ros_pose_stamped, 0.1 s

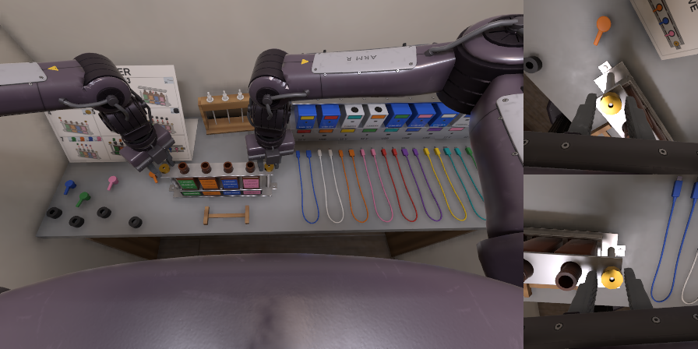R 449 -24 134, 1 0 -100, 16 -99 1, 33. L 447 267 133, 0 0 -100, 78 -63 0, 35. Base. Camera 122 1 678, 48 -1 -88, -1 -100 0
right_pose: {position: {x: 0.4491, y: -0.0237, z: 0.1343}, orientation: {x: 0.997, y: 0.082, z: 0.003, w: 0.003}}
right_gripper: {position: 0.0331}
left_pose: {position: {x: 0.4471, y: 0.2669, z: 0.1327}, orientation: {x: 0.903, y: 0.430, z: 0.000, w: 0.000}}
left_gripper: {position: 0.0351}
base: {forward: 0.0000, left: 0.0000, turn_left: 0.000}

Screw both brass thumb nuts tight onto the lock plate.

right_pose: {position: {x: 0.4490, y: -0.0241, z: 0.1344}, orientation: {x: 0.996, y: 0.084, z: 0.004, w: 0.003}}
right_gripper: {position: 0.0401}
left_pose: {position: {x: 0.4468, y: 0.2671, z: 0.1326}, orientation: {x: 0.903, y: 0.431, z: 0.000, w: 0.000}}
left_gripper: {position: 0.0401}
base: {forward: 0.0000, left: 0.0002, turn_left: 0.000}
